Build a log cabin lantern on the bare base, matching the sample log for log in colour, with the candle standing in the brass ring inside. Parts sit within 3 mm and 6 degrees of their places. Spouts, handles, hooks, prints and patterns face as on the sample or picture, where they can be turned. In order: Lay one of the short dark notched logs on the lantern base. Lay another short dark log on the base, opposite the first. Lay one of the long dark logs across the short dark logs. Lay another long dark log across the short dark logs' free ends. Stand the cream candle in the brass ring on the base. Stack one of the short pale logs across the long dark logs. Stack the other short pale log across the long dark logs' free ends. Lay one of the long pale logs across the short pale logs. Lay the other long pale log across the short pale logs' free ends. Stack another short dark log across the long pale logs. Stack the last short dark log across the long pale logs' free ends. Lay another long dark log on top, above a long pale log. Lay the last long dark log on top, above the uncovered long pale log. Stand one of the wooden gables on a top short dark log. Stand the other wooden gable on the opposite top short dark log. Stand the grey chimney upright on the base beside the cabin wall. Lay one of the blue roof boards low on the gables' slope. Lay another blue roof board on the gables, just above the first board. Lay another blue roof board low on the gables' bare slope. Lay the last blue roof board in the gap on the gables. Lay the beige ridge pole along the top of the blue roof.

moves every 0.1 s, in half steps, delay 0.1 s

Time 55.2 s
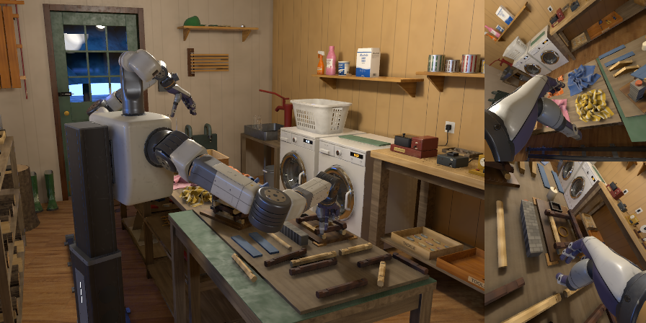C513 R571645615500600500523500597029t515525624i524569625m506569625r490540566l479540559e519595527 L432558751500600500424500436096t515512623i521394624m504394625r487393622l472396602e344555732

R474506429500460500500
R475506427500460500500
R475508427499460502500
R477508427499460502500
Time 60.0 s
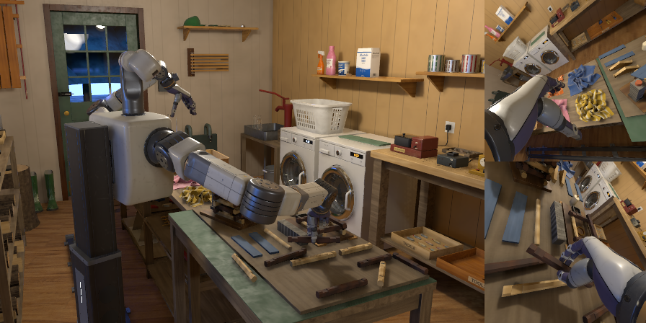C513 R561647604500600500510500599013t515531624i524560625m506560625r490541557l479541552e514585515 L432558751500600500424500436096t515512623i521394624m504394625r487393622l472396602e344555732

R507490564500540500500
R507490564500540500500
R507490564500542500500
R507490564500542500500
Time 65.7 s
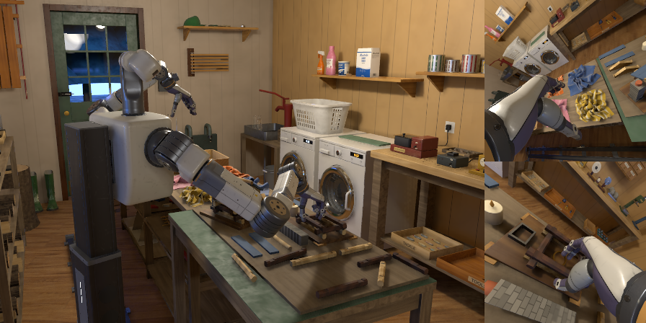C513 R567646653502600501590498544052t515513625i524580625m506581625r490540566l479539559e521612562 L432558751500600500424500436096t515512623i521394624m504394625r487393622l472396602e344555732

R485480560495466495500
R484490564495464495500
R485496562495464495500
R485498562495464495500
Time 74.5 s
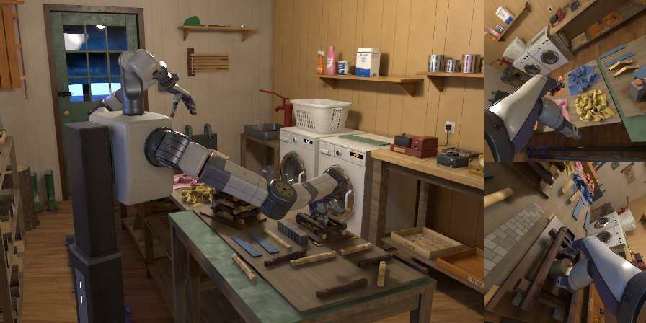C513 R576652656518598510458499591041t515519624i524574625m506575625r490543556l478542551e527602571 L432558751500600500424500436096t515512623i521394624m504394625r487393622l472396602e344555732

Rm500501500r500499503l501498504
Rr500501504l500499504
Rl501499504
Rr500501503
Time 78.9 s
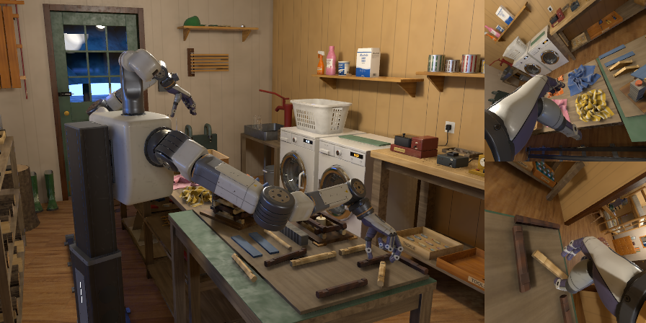C513 R610649569493598479595500470050t515515624i524579625m506579626r490540566l478539559e522597536 L432558751500600500424500436096t515512623i521394624m504394625r487393622l472396602e344555732

R504514495
hold
hold
hold
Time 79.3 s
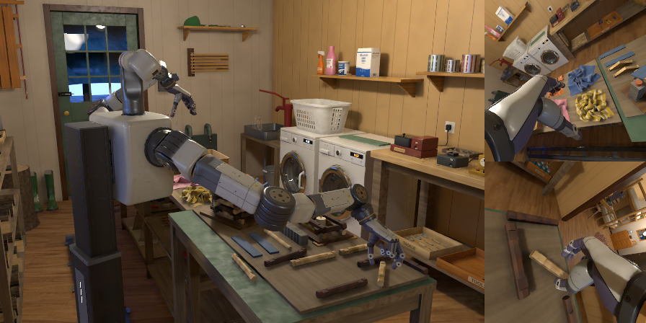C513 R610653567492597479594500466050t515515624i524579625m506579626r490540566l478539559e523598537 L432558751500600500424500436096t515512623i521394624m504394625r487393622l472396602e344555732

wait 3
R500502500t500510500i499490500m500489500
Rt500505500i499498500m500498499r500500499
R500504500i500497500m500496500r500499500
R498506499t500503500i500496500m500496500r500499500
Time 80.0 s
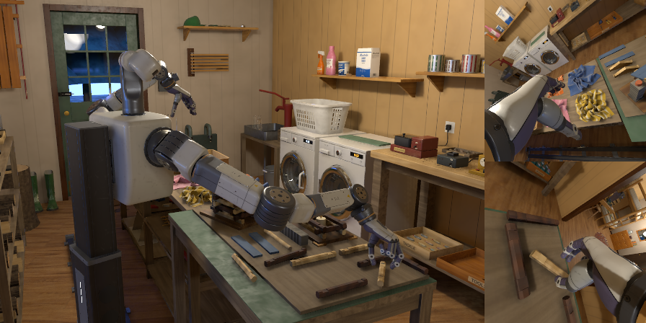C513 R610653567492597479594500466038t515520624i524573625m506573625r490540566l478539559e523598537 L432558751500600500424500436096t515512623i521394624m504394625r487393622l472396602e344555732

R498520499i500496500m500495500r500500501
R498530499t500504500i500495500m500495500r500501500
R498534499t500502500i500499500m500499500
R498528499t500507499i500496500m500496499r500500498l501500499
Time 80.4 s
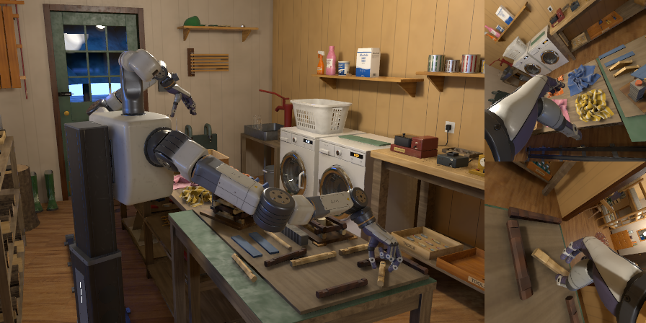C513 R610656567492597479594500466032t515523624i524570625m506570625r490540566l478539559e522599538 L432558751500600500424500436096t515512623i521394624m504394625r487393622l472396602e344555732

R500516500t500502500i500499500m500499500r500500499l501500500
Rt500506499i500496499m500496499r500500499l500500499
R500500500t500498500i500501500m500502500r500500501l500500501
hold
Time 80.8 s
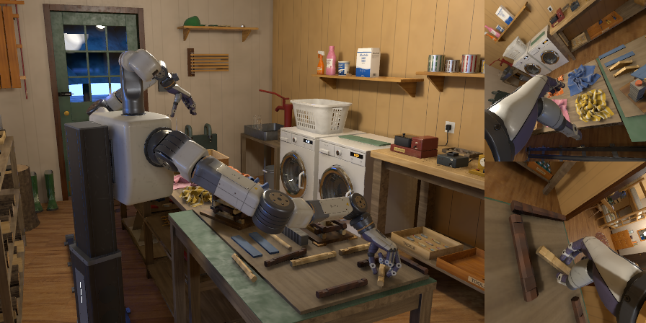C513 R610660567492597479594500466024t515528624i524567625m506567625r490540565l479539559e522600539 L432558751500600500424500436096t515512623i521394624m504394625r487393622l472396602e344555732

hold
Rt500503501i500497501m500496501
Ri500496500m500496500
Ri500495500m500495500
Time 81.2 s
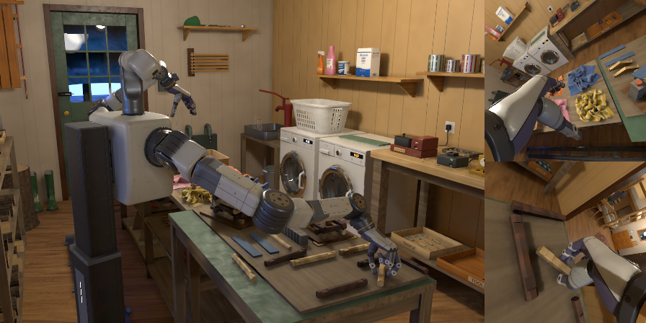C513 R610660567493597479594500466025t515527624i524567626m506567625r490540566l479539560e522600539 L432558751500600500424500436096t515512623i521394624m504394625r487393622l472396602e344555732

Rt500505500i500494500m500495500
Rt500505500i500495500
Rt500505500i500494500m500495500
Rt500500499m501500500
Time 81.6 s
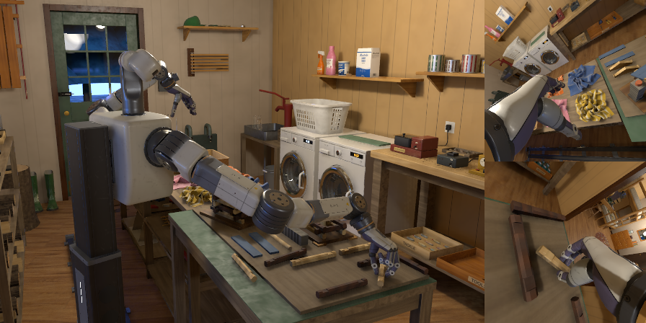C513 R610660567493597479594500466016t515531625i524562626m506562626r490540566l479539560e522600539 L432558751500600500424500436096t515512623i521394624m504394625r487393622l472396602e344555732

Rt500507498i500496499m500498499r500500499l500500499
Rt501513496i499495498m500496498r500500497l500500498
Rt501517495i499493497m499493497l501500497
R500492500t502515495r500500497
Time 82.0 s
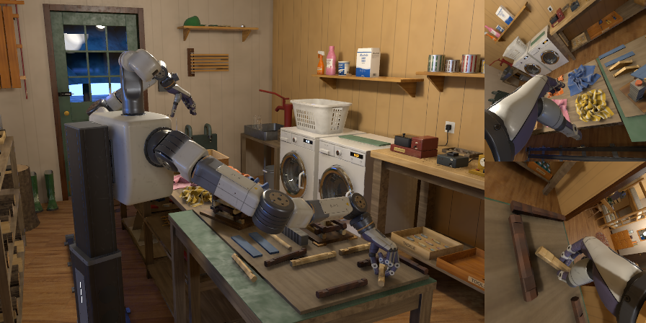C513 R610660567493597479594500466014t515532624i524561626m506562626r490540564l479539558e522600539 L432558751500600500424500436096t515512623i521394624m504394625r487393622l472396602e344555732

R500472500i499492497m500492496r500500497l501501497
R498448506500496500500m500492497r500500497
R493430519500488500500r500500497l500500498
R484430535500478500500r500500497l500500498
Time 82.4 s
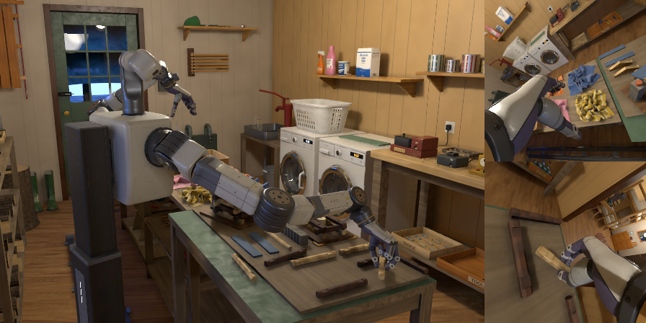C513 R610653568493597478595500468013t515533624i524560625m506561625r490540561l479540555e522599537 L432558751500600500424500436096t515512623i521394624m504394625r487393622l472396602e344555732

R480446550500468500500
R475468560499462502500r500501497l500501498
R475482560501460502500
R475490560502460501500
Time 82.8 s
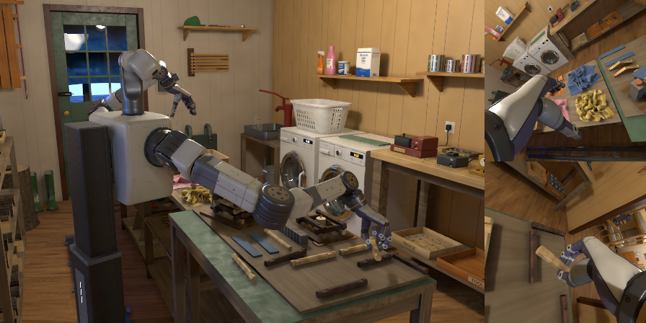C513 R605643578498597477600500491013t515533624i524560625m506561625r490541558l479540553e522595533 L432558751500600500424500436096t515512623i521394624m504394625r487393622l472396602e344555732

R477494562500460500500i498492498r499501499l500501499e500492494
R475496561500462500500
R475496560500462500500
R475498560502460501500r500501499l500501499
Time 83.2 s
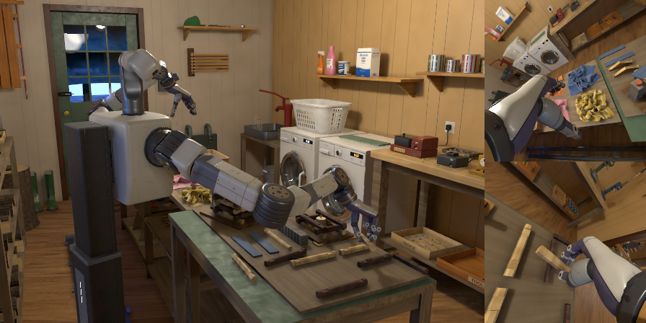C513 R601642591504597478598500519013t515533624i524560626m506561625r490542557l478541552e522594532 L432558751500600500424500436096t515512623i521394624m504394625r487393622l472396602e344555732

R477496560502460501500
R475496560502462501500
R475496560500462500500
R475496560500460500500
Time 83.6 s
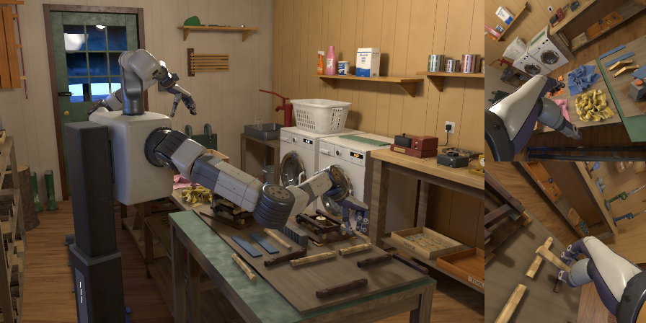C513 R596641603510597480589500545013t515533624i524560626m506561625r490542556l478542551e522594533 L432558751500600500424500436096t515512623i521394624m504394625r487393622l472396602e344555732

R477494560500460500500
R477494560502460501500
R475496560502462501500
R475498560500462500500
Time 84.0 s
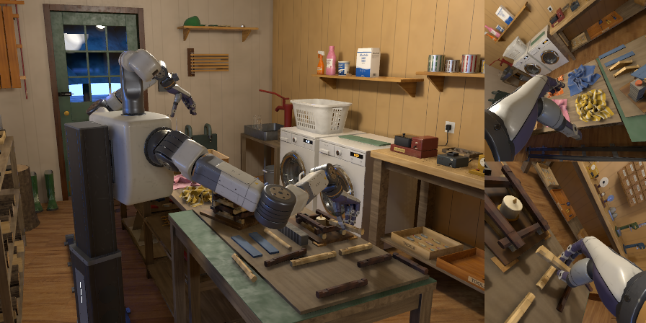C513 R591640616515597484572500569013t515533624i524560626m506561625r490542556l478542551e523595536 L432558751500600500424500436096t515512623i521394624m504394625r487393622l472396602e344555732

R475496560500462500500
R478494558500460500500
R478496558502460501500
R478496558502460501500
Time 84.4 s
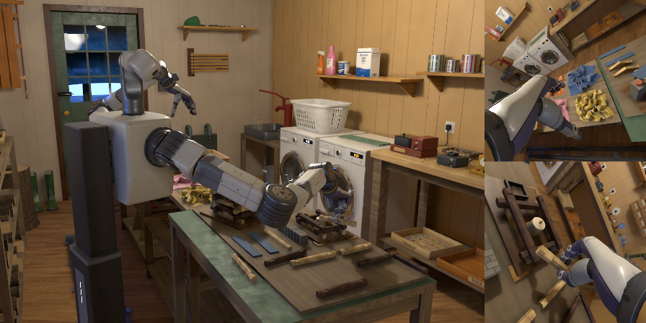C513 R586639628519597488551500586013t515533624i524560626m506561625r490542556l478542551e524597541 L432558751500600500424500436096t515512623i521394624m504394625r487393622l472396602e344555732

R475496560500462500500
R475496560500462500500
R475496560500460500500
R478496558500460500500
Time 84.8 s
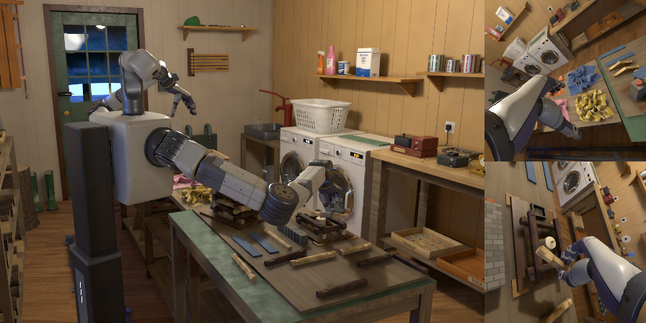C513 R581638641522597495525500597013t515533624i524560626m506561625r490542556l478542551e526598548 L432558751500600500424500436096t515512623i521394624m504394625r487393622l472396602e344555732

R478496558500460500500
R477496560502460501500
R477496560502462501500
R478496558500462500500
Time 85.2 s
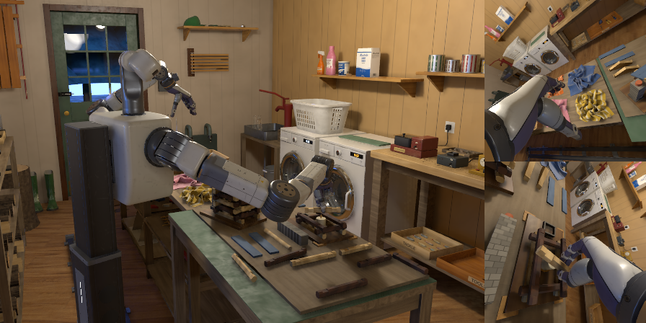C513 R576638653522598501496499600013t515533624i524560626m506561625r490542556l478542551e528599558 L432558751500600500424500436096t515512623i521394624m504394625r487393622l472396602e344555732

R478496558500460500500
R478502556500462500500
R479506554500464500500
R482514543500472500500
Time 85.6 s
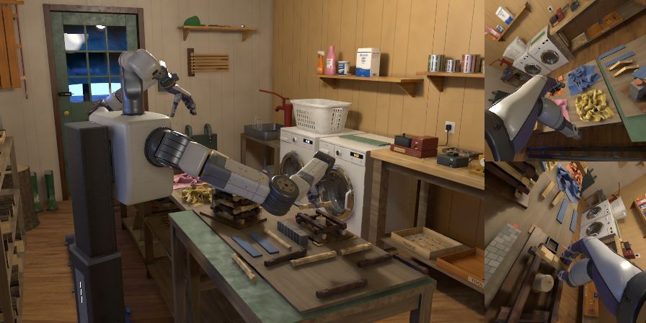C513 R572638666521598507469500595013t515533624i524560626m506561625r490542556l478542551e529599571 L432558751500600500424500436096t515512623i521394624m504394625r487393622l472396602e344555732

R488524528500482500500
R494524513501490498500
R499514504
hold
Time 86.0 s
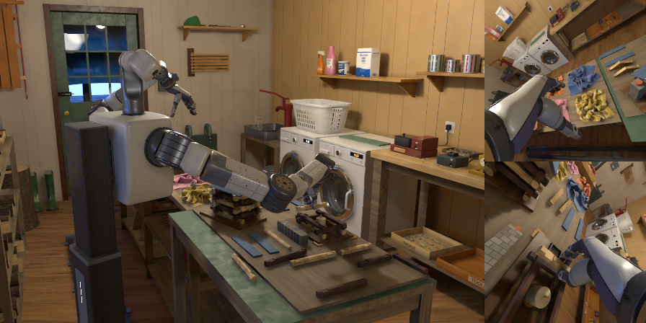C513 R570642671520597510458500591013t515533624i524560626m506561625r490542556l478542551e528600579 L432558751500600500424500436096t515512623i521394624m504394625r487393622l472396602e344555732

hold
hold
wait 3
R502510501503500503500
R504518501507500506500
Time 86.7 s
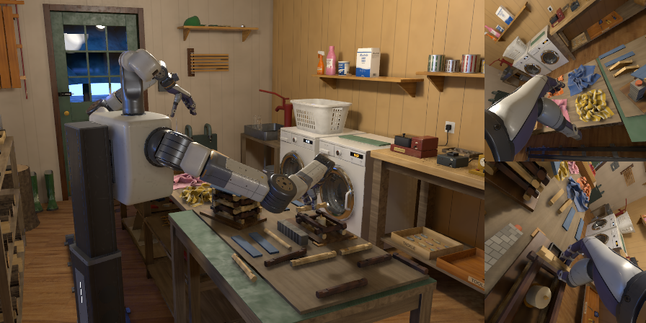C513 R570642671521597510458500591013t515533624i524560626m506561625r490542556l478542551e528600579 L432558751500600500424500436096t515512623i521394624m504394625r487393622l472396602e344555732

R502522501507500506500
R502518501
R500510500
Re503496497
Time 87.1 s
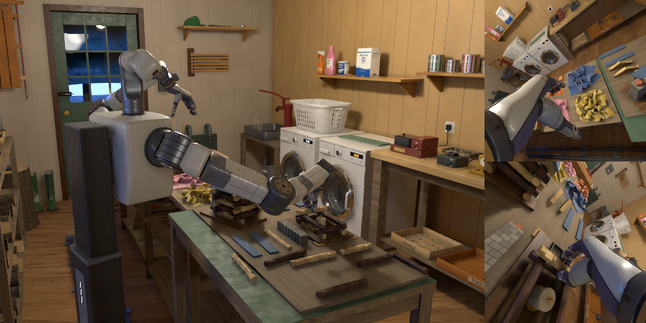C513 R570646671517598514458495591013t515533624i524560626m506561625r490542556l478542551e527602579 L432558751500600500424500436096t515512623i521394624m504394625r487393622l472396602e344555732

hold
R502500501
hold
R500500500
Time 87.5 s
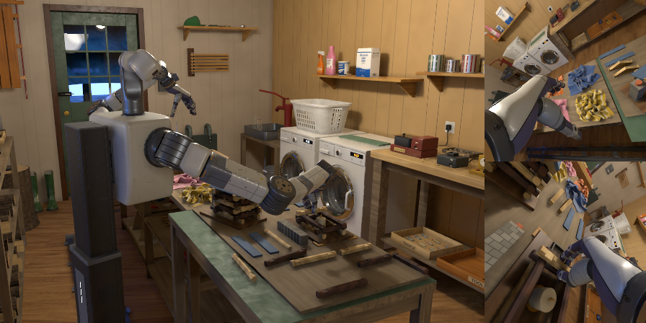C513 R570646671517598513458495591013t515533624i524560626m506561625r490542556l478542551e527601579 L432558751500600500424500436096t515512623i521394624m504394625r487393622l472396602e344555732

hold
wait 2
Rt501507498i499496498m500496498
Rt499500500i500499500m500499500
Rt500498500i500502500m500502500
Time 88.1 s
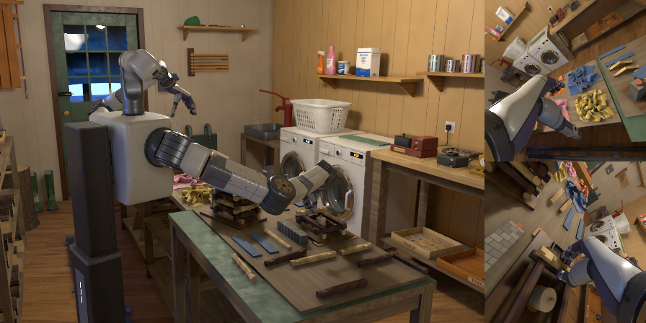C513 R570646671517598514458495591013t515532624i524560626m506561625r490542556l478542551e527601579 L432558751500600500424500436096t515512623i521394624m504394625r487393622l472396602e344555732

Rt500496500i500505500m500505500
Rt500493500i500510500m500508500r500499502l500499501
Ri500507500r500497503l501497503
Rt500497500r500499506l500498504
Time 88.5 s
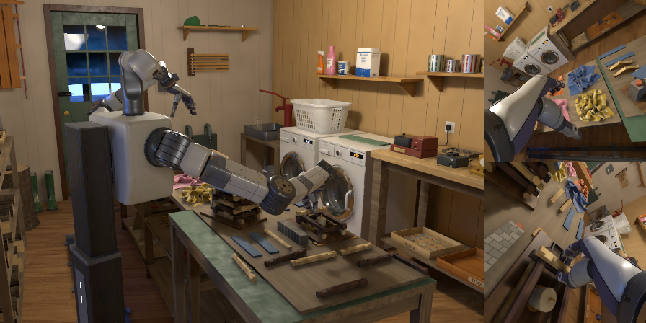C513 R570646671517598514458495591023t515528624i524565626m506565625r490542556l478542551e527601579 L432558751500600500424500436096t515512623i521394624m504394625r487393622l472396602e344555732

Rm500501500r500499504l501498506
Rr500500503
Rr500500502l501500504
R500492500i500499500r500500502l500500502
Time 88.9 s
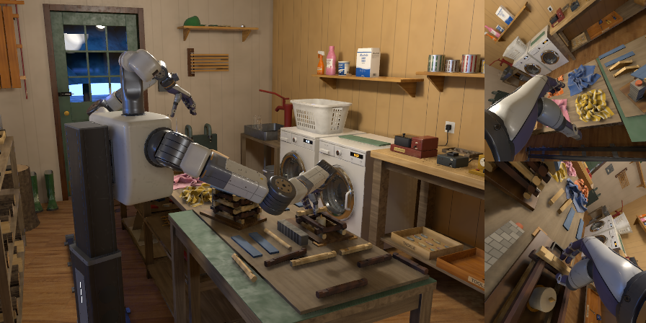C513 R570646671517598513458495591030t515525624i524569626m506569625r490540562l479539557e527601579 L432558751500600500424500436096t515512623i521394624m504394625r487393622l472396602e344555732

R501476498r500500502
R509462484r500500502l500500501
R518458459498498499500r500500502
R529466433r500500502
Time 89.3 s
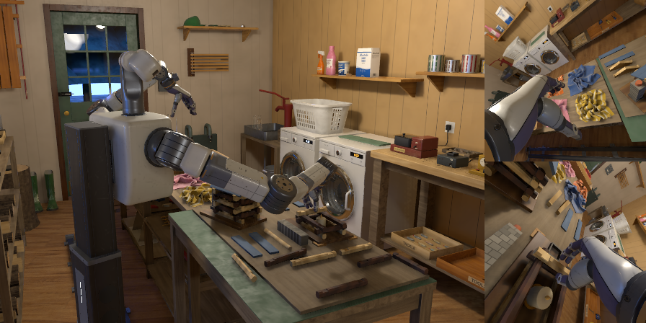C513 R571642670518598514458495591029t515525624i524569626m506569625r490540564l478539559e528600578 L432558751500600500424500436096t515512623i521394624m504394625r487393622l472396602e344555732

R538480415
R543494406498500499500
R544502402
R544502402499498498500
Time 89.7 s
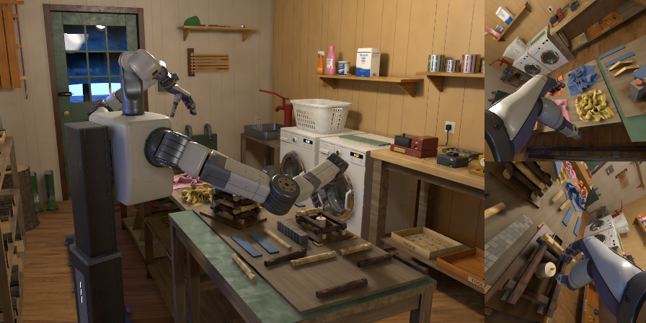C513 R578637654518598513457496590029t515525624i524568626m506569625r490540566l478539559e529598567 L432558751500600500424500436096t515512623i521394624m504394625r487393622l472396602e344555732

R543502404499498498500e503484451
R544502402496498499500
R544502402
R543508404498500499500
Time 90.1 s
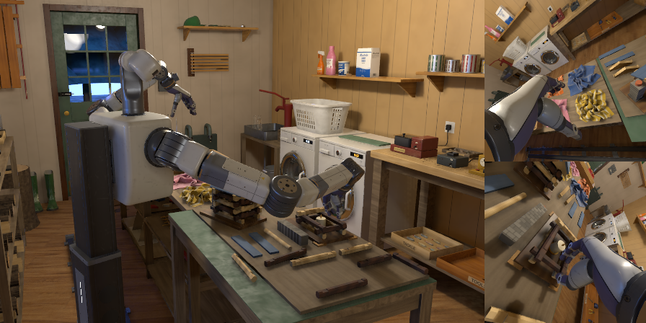C513 R587637634519597511456498590029t515525624i524568626m506569625r490540566l478539559e530595557 L432558751500600500424500436096t515512623i521394624m504394625r487393622l472396602e344555732

R543518406
R537536419497500497500
R527558441
R515564467
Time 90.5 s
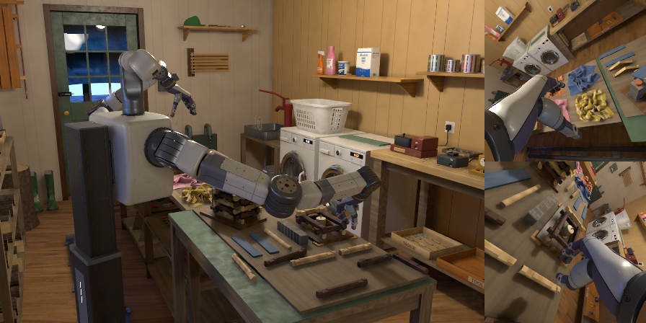C513 R595641615520597510456499590029t515525624i524568626m506569625r490540566l478539559e529594551 L432558751500600500424500436096t515512623i521394624m504394625r487393622l472396602e344555732

R506554487
R501534498
R500516500
hold
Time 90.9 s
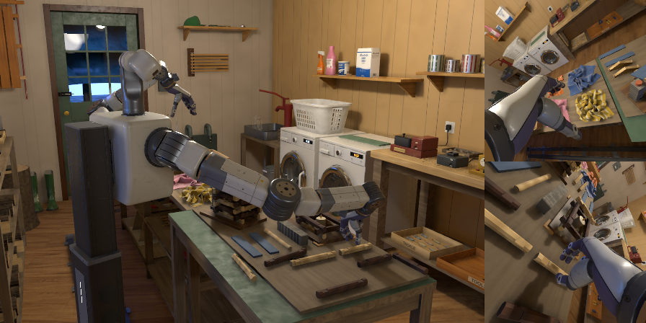C513 R597652610520597510456500590029t515525624i524568626m506569625r490540566l478539559e528597553 L432558751500600500424500436096t515512623i521394624m504394625r487393622l472396602e344555732

hold
hold
hold
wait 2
R498518501
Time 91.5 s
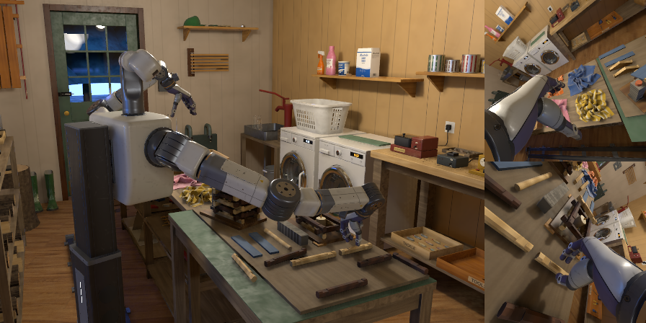C513 R597653610521597510456500590029t515525624i524568626m506569625r490540566l478539559e528597554 L432558751500600500424500436096t515512623i521394624m504394625r487393622l472396602e344555732

R498534501
R498540501501500502500
R500530500
R500518500500500500500
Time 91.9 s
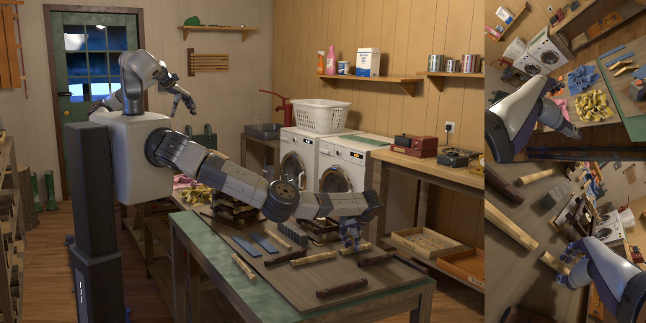C513 R597659610520598510456499590029t515525624i524568626m506569625r490540566l478539559e528599556 L432558751500600500424500436096t515512623i521394624m504394625r487393622l472396602e344555732

hold
hold
hold
R500500500
Ri500500499
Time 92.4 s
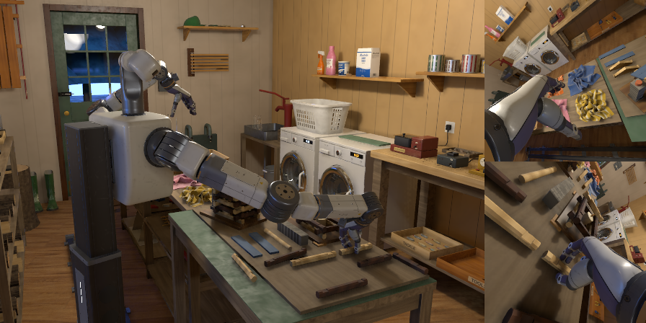C513 R597660610520597510456500590029t515525624i524569626m506569625r490540566l478539559e528599557 L432558751500600500424500436096t515512623i521394624m504394625r487393622l472396602e344555732

hold
Rt500505500i500494500m500495500
Ri500496500
Rt500505500i500496500m500495500
Rt500504500i500495500m500494500
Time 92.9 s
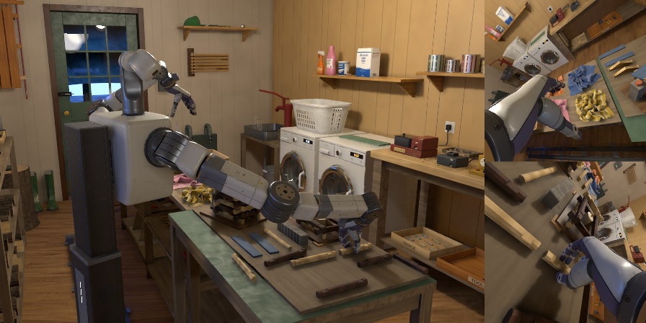C513 R597660610520597510456500590022t515528624i524565625m506566626r490540566l478539559e528599556 L432558751500600500424500436096t515512623i521394624m504394625r487393622l472396602e344555732

Rt500504500m500495500
Rt500504500i500495500m500494500
Rt500501500i500499500m500499500
Rt500507498i499497499m500497498r500500499
